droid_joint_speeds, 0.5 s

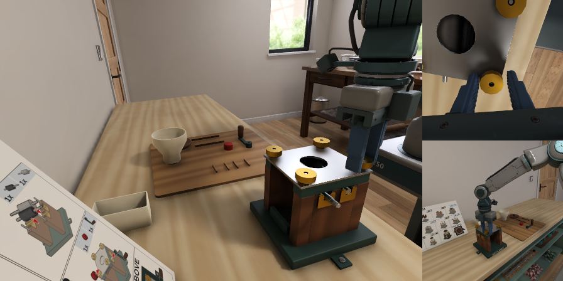R joints 22 23 48 105 -19 61 -72, 505 131 159, 0 0 -100, -96 -27 0, 37. Torso joints 491. Base. Camera 824 374 342, -25 -89 -39, -95 30 -6

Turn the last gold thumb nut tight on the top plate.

[0.27, 0.17, 0.42, 0.00, -0.26, 0.09, -1.53, 0.66, -0.001, 0.000, 0.000, 0.000]
